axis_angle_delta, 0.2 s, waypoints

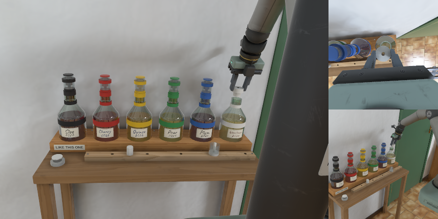R 642 -139 999, 34 -1 -94, -3 -100 0, 39. Base. Camera -205 273 1228, 92 -14 -35, -13 -99 6

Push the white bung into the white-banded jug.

position: 1.4 -0.8 -0.3; rotation: 0.07 0.13 0.99 0.3; gripper: 2.9
base: 0.0 0.0 0.0
